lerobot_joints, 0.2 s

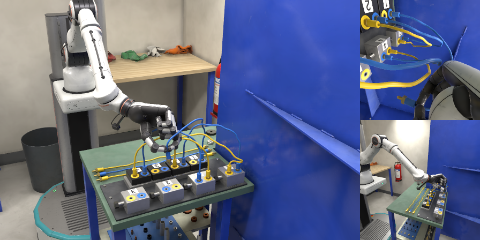R joints 1 44 86 -60 -46 -6, 897 119 216, 88 -1 -47, 4 100 6, 0, tips 24 55 154, 27 73 156, 9 64 89, -14 61 79, -31 59 72. Torso joints 590. Base. Camera 1834 -302 787, -82 40 -41, 43 90 2
{"j1.pos": 1.3, "j2.pos": 43.9, "j3.pos": 86.0, "j4.pos": -59.9, "j5.pos": -46.3, "j6.pos": -6.3, "grip.pos": 0, "thumb_x.pos": 24.5, "thumb_y.pos": 55.3, "thumb_z.pos": 154.0, "index_x.pos": 27.1, "index_y.pos": 72.7, "index_z.pos": 156.4, "middle_x.pos": 9.3, "middle_y.pos": 64.0, "middle_z.pos": 88.9, "ring_x.pos": -14.2, "ring_y.pos": 61.1, "ring_z.pos": 79.4, "little_x.pos": -31.2, "little_y.pos": 59.3, "little_z.pos": 72.0, "t1.pos": 589.6, "forward.pos": 0.0, "left.pos": 0.0, "turn_left.pos": 0.0}

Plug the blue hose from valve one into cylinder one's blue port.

{"j1.pos": 0.1, "j2.pos": 47.7, "j3.pos": 88.0, "j4.pos": -50.9, "j5.pos": -45.4, "j6.pos": -18.4, "grip.pos": 0, "thumb_x.pos": 28.3, "thumb_y.pos": 79.2, "thumb_z.pos": 140.0, "index_x.pos": 31.7, "index_y.pos": 49.8, "index_z.pos": 139.5, "middle_x.pos": 9.3, "middle_y.pos": 63.7, "middle_z.pos": 89.4, "ring_x.pos": -14.4, "ring_y.pos": 61.4, "ring_z.pos": 78.9, "little_x.pos": -30.3, "little_y.pos": 58.6, "little_z.pos": 72.4, "t1.pos": 589.7, "forward.pos": 0.0, "left.pos": -0.1, "turn_left.pos": 0.0}
